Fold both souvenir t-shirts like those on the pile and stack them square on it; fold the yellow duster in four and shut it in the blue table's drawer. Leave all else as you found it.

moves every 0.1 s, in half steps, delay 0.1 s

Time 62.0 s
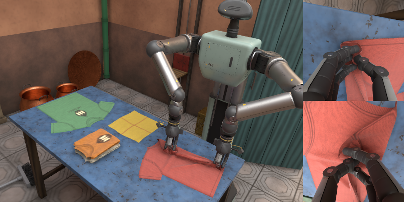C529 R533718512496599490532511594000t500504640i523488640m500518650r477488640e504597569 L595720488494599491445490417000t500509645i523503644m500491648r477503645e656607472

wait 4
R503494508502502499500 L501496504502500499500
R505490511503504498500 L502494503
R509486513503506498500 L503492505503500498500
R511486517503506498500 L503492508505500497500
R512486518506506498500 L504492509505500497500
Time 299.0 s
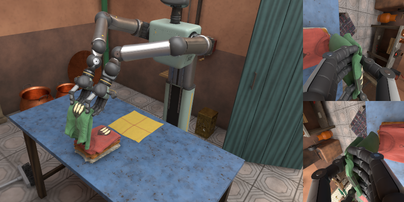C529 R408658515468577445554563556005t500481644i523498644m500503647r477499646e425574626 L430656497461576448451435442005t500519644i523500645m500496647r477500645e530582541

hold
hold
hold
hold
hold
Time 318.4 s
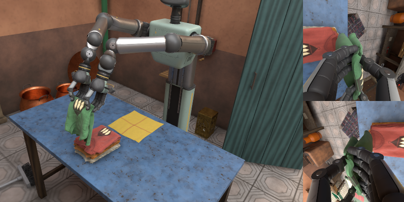C529 R408653517478587455560548564005t500481644i523497644m500503648r477499646e427575624 L430651499470586458445449434005t500518644i523500645m500496647r477500645e523580547

R501498502498500501500 L503498501498500501500
R500500500496500505500 L502500499495500503500
R500504500494502506500 L502504499493498504500
R501506502493502504500 L502506499494500506500
R499506503493502504500 L503508498494500506500
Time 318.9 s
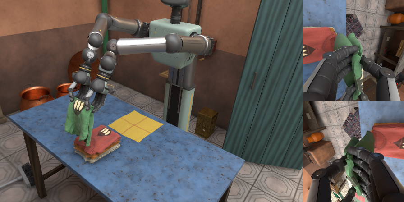C529 R408654516475585453558552562005t500481644i523497644m500503648r477499646e427575625 L429652499468584455446445436005t500519644i523500645m500496647r477500645e524581546

R498508501492502505500 L502508499493500507500e506502494
R500510500492502505500 L502510499492500505500e502506496
R498512501493502507500 L503512498492500505500e507512493
R499514503491502508500 L503514501491500508500
R501514502488502508500 L503516501489500509500
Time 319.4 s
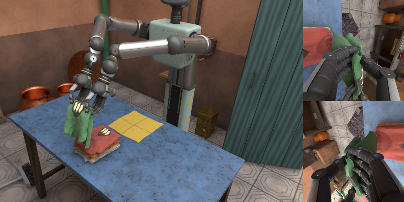C529 R407657516470580448556559558005t500481644i523497644m500503648r477499646e424577626 L429655498464579450449438440005t500519644i523500645m500496647r477500645e527581543

R501516502490502506500 L506518501491500508500
R500518504493502507500 L504518502493500507500
R502520506492500505500 L504520502493500507500
R503522505493500504500e497512499 L507522503493500504500
R503524505493502504500 L508526505495500503500
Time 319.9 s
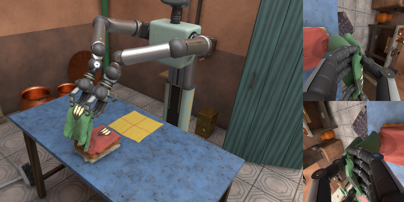C529 R407663516465574442553567553005t500481644i523497644m500503647r477499646e421580628 L429661498459572444453431445005t500519644i523500645m500496647r477500645e530585541

R504526507495502503500 L508528505496500505500
R508530512 L510530508
R511528514498500501500 L513530513498500501500
R512528519 L516528518
R513526520 L516524518
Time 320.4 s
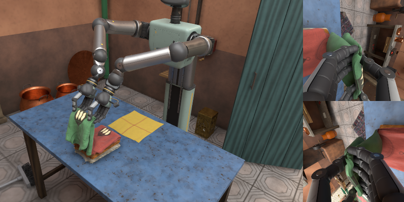C529 R409670518463571440552569551005t500481644i523497644m500503647r477499646e420584629 L431669500457570443454429447005t500519644i523500645m500496647r477500645e531589539

R509514513 L512512511
R504502507
hold
hold
hold
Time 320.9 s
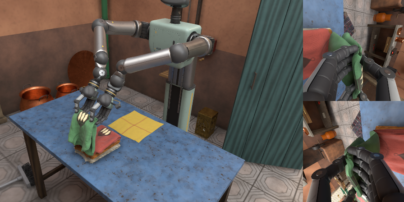C529 R410674520463571440551569551005t500481644i523497644m500503647r477499646e419585629 L432672502457570443454429447005t500519644i523500645m500496647r477500645e532590538

hold
hold
hold
hold
hold
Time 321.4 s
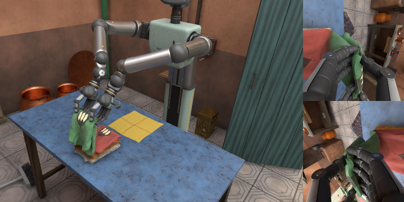C529 R410674520463571440551569551005t500481644i523497644m500503647r477499646e419585629 L432672502457570443454429447005t500519644i523500645m500496647r477500645e532590538

hold
hold
R506504510 L511506510500500500500
R515512519502500499500 L519512519502500499500
R518514524 L523514521
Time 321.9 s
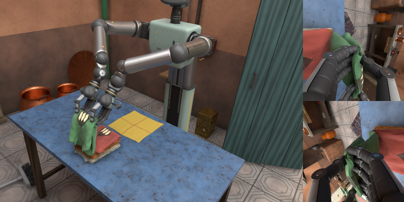C529 R411675521464572440552569551005t500481644i523497644m500503647r477499646e419585630 L433673503458570443454429447005t500519644i523500645m500496647r477500645e532590538

R520512523502500499500 L521512522502500499500
R520512523503500498500 L520514520503500498500
R516514521 L519514519
R515514519502502496500 L518514517502500499500
R515514519 L518514517503500498500
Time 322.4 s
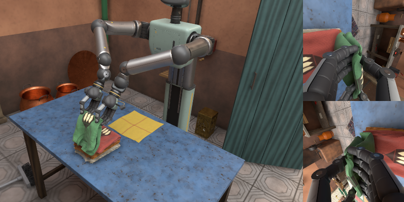C529 R416679526465574442552567553005t500481644i523497644m500503647r477499646e418586631 L438677509458572445453431445005t500519644i523500645m500496647r477500645e535591537

R514512517502500499500e502502496 L517512515
R512514516503500498500 L516512514503500498500
R511512514 L515514512
R511512514502500499500 L513514513502498499500e492504503
R510512512502500499500 L513512513501498497500
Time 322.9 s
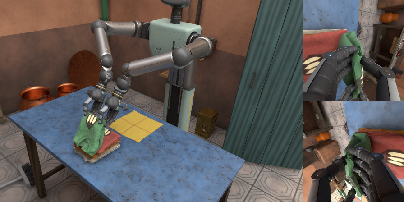C529 R419683530466576444554564554005t500481644i523497644m500503647r477499646e418587631 L441681512460574446452433444005t500519644i523500645m500496647r477500645e536593536

R508510512501500497500 L511510510501500497500
R506508510501500497500 L510510508502500499500
R505506508502500499500 L510508508
hold
R502500503
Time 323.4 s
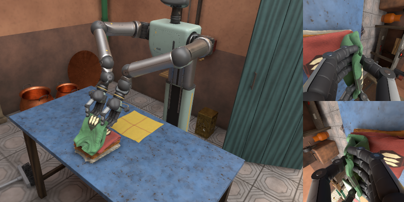C529 R421686532468577445554563556005t500481644i523497644m500503647r477499646e417589632 L443684514461575447451434443005t500519644i523500645m500496647r477500645e535594536

hold
hold
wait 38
R503502505 L505502504
R505506508 L509506506
R508508512 L511510510
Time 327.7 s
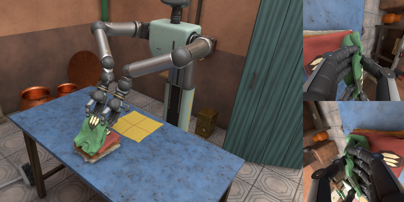C529 R422687532468577445554563556005t500481644i523497644m500503647r477499646e417589631 L444685515461575447451434443005t500519644i523500645m500496647r477500645e535594536

R510510512 L512512511
R511514514 L513514513
R511516514 L515514512
R511516514 L516516514
R512516516 L516518514
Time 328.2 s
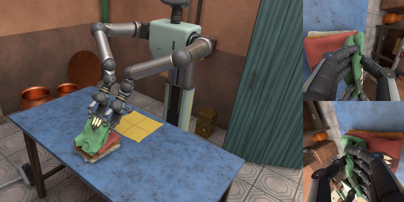C529 R424691535468577445554563556005t500481644i523497644m500503647r477499646e417591632 L446689517461575447451434443005t500519644i523500645m500496647r477500645e536596536

R514518517 L517518515
R514520517 L517518515
R515520516 L517520515
R515518516 L517520515
R515518516 L517518515
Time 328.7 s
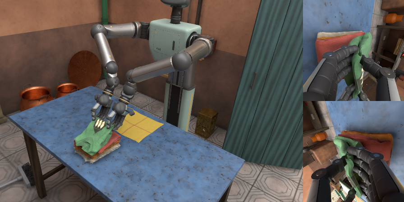C529 R428696539468577445554563556005t500481644i523497644m500503647r477499646e416594632 L450694521461575447451434443005t500519644i523500645m500496647r477500645e537599535

R512518516e504508495 L517516515
R512516516 L516516514
R512514516 L516516514
R511514514 L513514513
R509512513 L512512511
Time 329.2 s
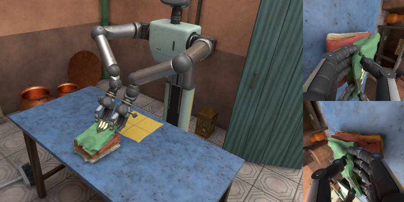C529 R431701543468577445554563556005t500481644i523497644m500503647r477499646e417596631 L453699525461575447451434443005t500519644i523500645m500496647r477500645e537602535

R508510512 L512510511
R506508510 L511508510
hold
R503500505 L504500502
hold
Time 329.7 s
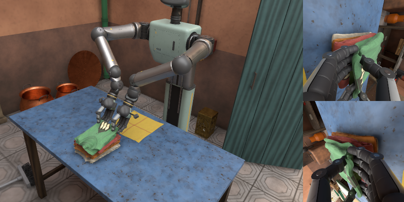C529 R433703544468577445554563556005t500481644i523497644m500503647r477499646e417598631 L455702527461575447451434443005t500519644i523500645m500496647r477500645e538604535

hold
hold
R499496503503500498500i500499500r500495498 L504496502503500498500m500508497
R499496503506500494500t500505498i500507501m500499498r500503499 L504496502507500496500t500495498i500496500m500501498r500496500
R501494502506500494500t500496500i500520503m500514499r500518501 L503496501508500495500t500504500i500484501m500487500r500484502
R502494503507500493500t500490501i500525502m500522499r500523500 L504496502508500495500t500510501i500480501m500479499r500476501
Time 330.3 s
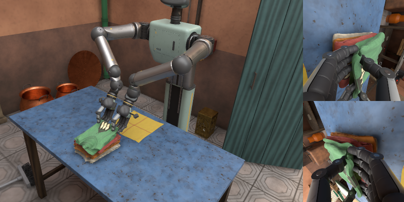C529 R433703545469579446555561557006t500481644i523498644m500504647r477500646e417598631 L455702527462577449450437441005t500519644i523500645m500495647r477499645e538603535

R503494505507500493500t500489501 L504494502507500496500t500512501i500477501r500480501
R505496504507498496500i500515500m500515500r500516500 L503494505506500494500t500509501m500485500r500485500
R508496505507498496500m500507500 L504494507507500493500t500504500m500493500
R507496507507498493500 L506496510508500495500i500496500
R509496511507498493500r500502500 L510496512507498496500
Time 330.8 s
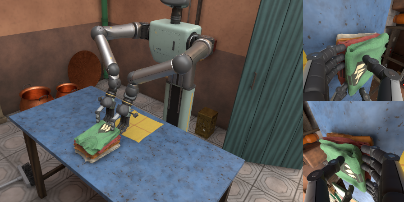C529 R433703545474583452558554561039t500471645i523526646m500527647r477526647e416596632 L456701528467583454446444437039t500529645i523474646m500473646r477473646e538602535

R512496516507500496500 L512496516506498494500e492492503
R516496518507500496500 L514496517507500493500
R517496520508498495500 L515496519508500495500
R515496519507498493500 L515496519507500496500
R515496519506500494500 L516496518506500494500
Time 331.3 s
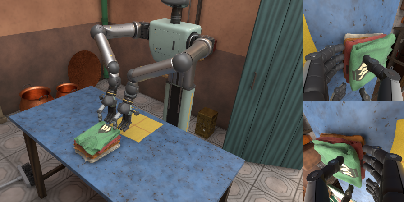C529 R437703549479588457560546566040t500470645i523528646m500528647r477528647e416595632 L459701532472587460444451433039t500529644i523472646m500472646r477472646e538600534

R515496519507500496500 L516496518507500493500
R516496518508498495500 L515496519508500495500
R516494518507498493500 L515494519507500496500
R515494519506500494500 L516492518506500494500
R516492521507500496500 L516492518507498493500
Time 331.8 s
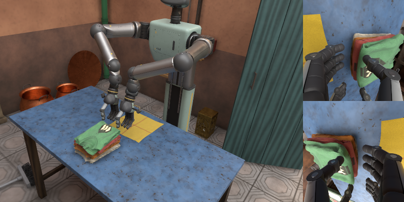C529 R441702554485592463562538569040t500470645i523528646m500528647r477528647e415594634 L463700537476591466442459430039t500529644i523472646m500472646r477472646e539599534

R516492521507498496500 L517492520508498495500
R509490518507498496500 L518492513507500496500
R500490519 L518492503505500497500
R494488520506500498500 L521490499506500498500
R492488524506500498500e497484507 L525488498506500498500
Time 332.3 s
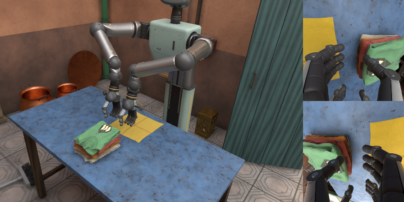C529 R443700559489594468562532571040t500470645i523528646m500528647r477528647e414592635 L467698540481594472440466427039t500529644i523472646m500472646r477472646e541598533

R491484527506500498500 L528486496505500497500
R491484530508498497500 L531484497507500496500
R487484532509498499500 L533484496509500496500
R487482532509500499500 L533484496509500496500
R490482533509500496500 L534484497509500496500
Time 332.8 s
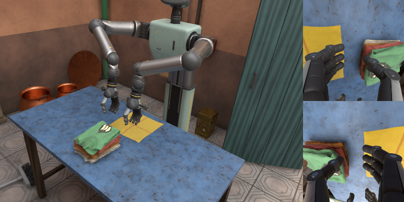C529 R440696567490596474562526574040t500470645i523528646m500528647r477528647e412587640 L475695539484596478439473425039t500529644i523472646m500472646r477472646e549596530

R488482534508500497500 L533484496509500496500
R488482534508498497500 L533484496508500497500
R489484531509498499500 L533484496508500497500
R491486527509500499500 L529486498508500497500
R493486526506500498500 L527488497508500497500
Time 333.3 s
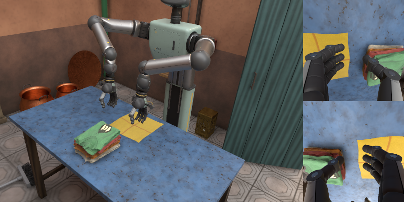C529 R436692575493598482562518576040t500470645i523528646m500528647r477528647e409584645 L484691537486598486439481423039t500529644i523472646m500472646r477472646e558593527

R492488522506500498500 L522490498505498497500
R495490518 L516490499503500498500e509490499
R496494512 L510494501
L506496501502500499500
R501498502
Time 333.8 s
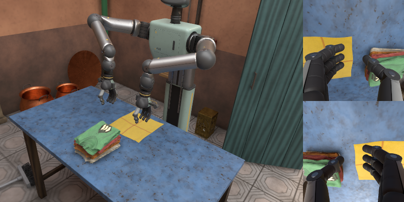C529 R434689581494599487562514577040t500470645i523528646m500528647r477528647e408582649 L489689537488599491438485423039t500529644i523472646m500472646r477472646e563591526

hold
R503498501t500501500i500499500m500498500r500498500 L501500502t500499500i500501500m500501500r500501500
R507498507502504499500i500500501m500499500r500499500 L500500504500496500500
R514500515502508499500t500504500i500498500m500498500r500498500 L498500508500490500500t500495500i500503500m500502500r500502500
R519500519502512499500t500501500i500499500 L498500511500488500500t500498500m500502500r500502500
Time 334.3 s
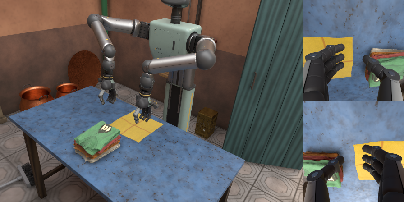C529 R435689581494599487563514576039t500470645i523527647m500527647r477527647e408582649 L489689537489599491439486422038t500529644i523473646m500473646r477472646e563591526

R520500520502514499500t500501500 L499500513502486499500t500497500
R520502520502514499500t500505499i500496499m500497499r500497499 L497500514502486499500t500493498i500504499m500505499r500505499
R524502523502516499500t500501500i500499500m500499500r500499500 L497502514502484499500t500499500i500501500m500501500r500501500
R527502523502516499500t500502500i500499500m500499500r500498500 L497502514501484497500t500502500i500499500
R528504525502518499500t500499501m500501501r500500501e505502490 L495502515501482497500t500503502
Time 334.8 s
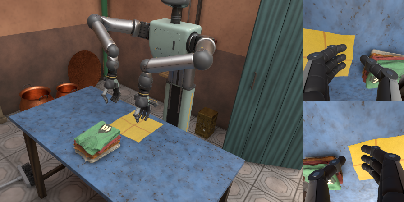C529 R440690586493599489573512567033t500474644i523525646m500524646r477525646e408583649 L488690540491599491450488414029t500523644i523477646m500477646r477476646e560593527

R528504525502518499500e505500490 L494504516502482499500t500502501
R530504524503520498500r500501500 L494504516502480499500e480492506
R532506524503520498500 L495504515502478499500e475484509
R534506523503520498500 L494504516502480499500e477492508
R533504522503522498500 L492506517503478498500
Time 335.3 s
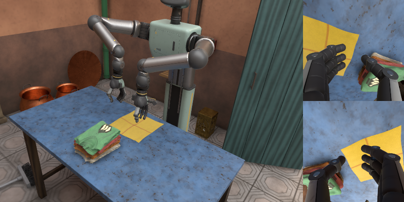C529 R448692592493599493584510553035t500473645i523525646m500526647r477525647e409584646 L486691544494599491467490406033t500526645i523475646m500476646r477475646e554592528

R536506522503524498500 L492508517503476498500
R536508519502524499500 L489508516502478499500
R536510519503524498500 L488508515502478499500e469498511
R535510518503524498500 L488508515502476496500e465488513
R536510515502524499500 L485508514503474498500e470498512
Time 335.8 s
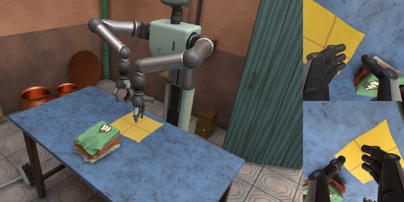C529 R457694598494600497594507534035t500473645i523525646m500526647r477525647e411586641 L483693548498600493487493401033t500526645i523475646m500476646r477475646e548592530

R537512517502526499500 L487512513502474499500
R536508512501526497500 L484508512502472499500
R540510510501528497500 L483510514503470501500
R543512508501528497500 L478512514501470502500
R547516506501528497500 L476514515501470502500e473506513
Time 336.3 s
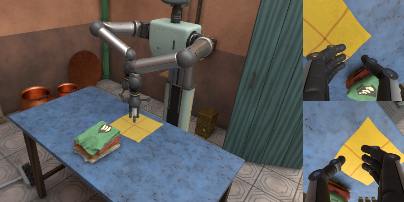C529 R467697601495600499599505509035t500473645i523525646m500526647r477525647e414590635 L478696551500600496513496401033t500526645i523475646m500476646r477475646e541595533

R548518505501528497500 L475514516503470501500e469498515
R547516503498530497500 L475514513503470501500e472508516
R548516500498530497500 L476516515501472502500e476518511
R548520500501528497500 L476518515501472502500e476522511
R547520499501528497500 L477516512501470502500
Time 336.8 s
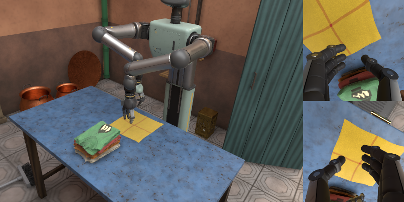C529 R480702602498600499598502482035t500473645i523525646m500526647r477525647e420597627 L471701555501600498540498409033t500526645i523475646m500476646r477475646e534597537

R541520497499528498500 L480516510503470501500
R537520498499526498500 L482518509504472502500
R532520498499526498500e518520484 L485518507502472503500
R528518499499526498500 L489518505501474502500
R522518500499524498500 L492516503501476502500
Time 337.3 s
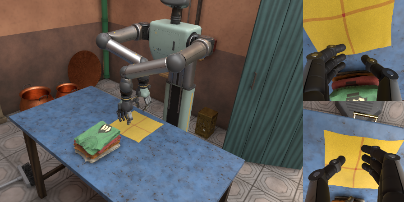C529 R491708601500600500590500457035t500473645i523525646m500526647r477525647e427604620 L466706557499600500564501423033t500526645i523475646m500476646r477475646e530603539

R517518501499520498500 L497518502501478502500
R512516500499514498500 L497516499501486502500
R510518501499508498500 L500516500500492500500
R510518501499504498500 L502514499500496500500
R508516502499504498500 L500516500501496502500
